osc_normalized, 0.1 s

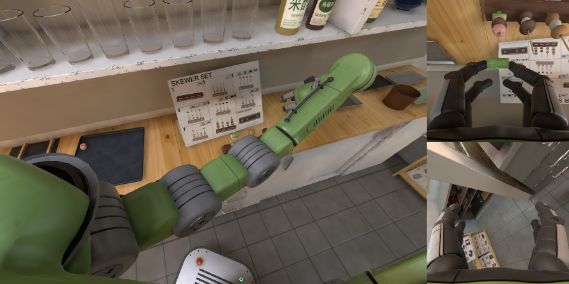R 215 -616 100, -44 -61 -66, -1 74 -67, 126, tips 18 -74 147, 18 74 147, -18 74 147, -18 -74 147. L 685 -78 232, 48 31 -82, -55 84 0, 32, tips 18 23 147, 18 -24 147, -18 -17 145, -18 18 145. Base. Head 19 52. Camera 104 22 666, 58 21 -79, 33 -94 0

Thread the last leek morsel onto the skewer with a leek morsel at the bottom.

[0.000, 0.000, 0.000, 0.000, 0.000, 0.000, -1.00, 0.000, 0.000, 0.000, 0.000, 0.000, 0.000, 0.000, 0.000, 0.000, 0.000, 0.000, 0.000, 0.005, 0.003, -0.009, 0.000, 0.000, 0.000, 0.74, 0.000, 0.000, 0.000, 0.000, 0.000, 0.000, 0.000, 0.000, 0.000, 0.000, 0.000, 0.000, 0.000, 0.000, 0.000, 0.000, 0.000]
